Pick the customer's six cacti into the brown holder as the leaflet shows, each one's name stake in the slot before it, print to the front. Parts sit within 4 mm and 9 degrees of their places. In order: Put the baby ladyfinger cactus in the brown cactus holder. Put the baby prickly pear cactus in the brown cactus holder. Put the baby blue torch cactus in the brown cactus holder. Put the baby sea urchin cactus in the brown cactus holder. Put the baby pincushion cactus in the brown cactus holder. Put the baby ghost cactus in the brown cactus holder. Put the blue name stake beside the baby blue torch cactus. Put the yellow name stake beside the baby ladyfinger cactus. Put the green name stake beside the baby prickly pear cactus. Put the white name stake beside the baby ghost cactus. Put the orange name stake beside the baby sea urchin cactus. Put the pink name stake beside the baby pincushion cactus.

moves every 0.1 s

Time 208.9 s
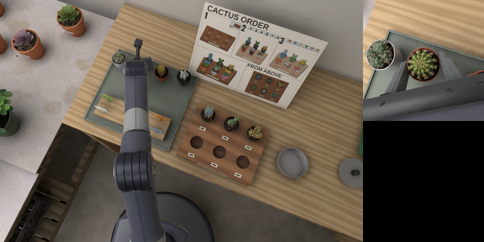C574 R460750381489583555598500521055e474675268

hold
hold
R501491499
R502482497
R506468492500501500500
R511459485500503500500
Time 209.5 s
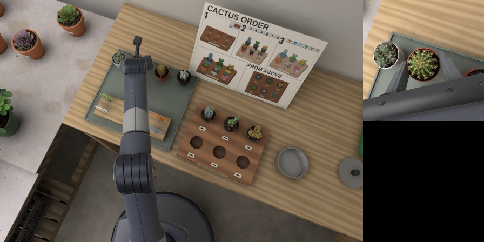C574 R461746380489583555598500521055e474672266

R519459475500505500500
R526467465500507500500
R530476459500509500500
R532483457500510500500
R534490456500509500500
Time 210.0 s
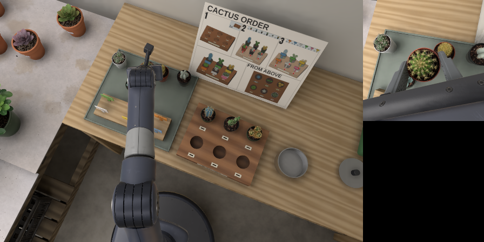C574 R474727361497583556600499507055e478657246

R535494454499509500500
R534497454499510500500
R534499454500510500500
R534501454500510500500
R535502454500510500500
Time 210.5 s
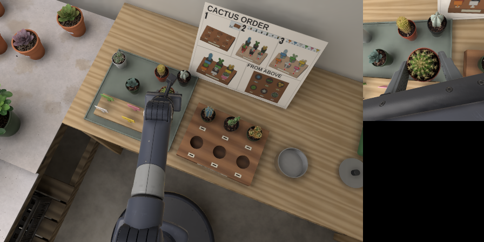C574 R492726336506583556599500489055e481648224

R535503454499510500500
R534505454499509500500
R534508455500509500500
R534511457500510500500
R531517460499509500500
